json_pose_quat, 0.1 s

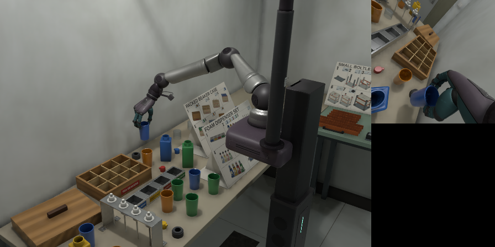R 664 118 186, 17 -2 -98, 7 100 -1, 45, tips 16 14 125, 24 75 126, 7 74 126, -11 42 56, -22 41 51. Base. Camera -637 1313 1026, 59 -69 -43, -76 -65 0
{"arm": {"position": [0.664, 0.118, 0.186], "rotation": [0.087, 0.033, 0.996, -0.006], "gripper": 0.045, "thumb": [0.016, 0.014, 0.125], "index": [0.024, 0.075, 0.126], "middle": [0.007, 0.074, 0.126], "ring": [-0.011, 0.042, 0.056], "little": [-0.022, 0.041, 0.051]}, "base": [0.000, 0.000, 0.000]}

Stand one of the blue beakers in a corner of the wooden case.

{"arm": {"position": [0.639, 0.183, 0.196], "rotation": [0.088, 0.102, 0.991, -0.008], "gripper": 0.031, "thumb": [0.016, 0.031, 0.122], "index": [0.023, 0.066, 0.124], "middle": [0.006, 0.065, 0.123], "little": [-0.021, 0.041, 0.052]}}
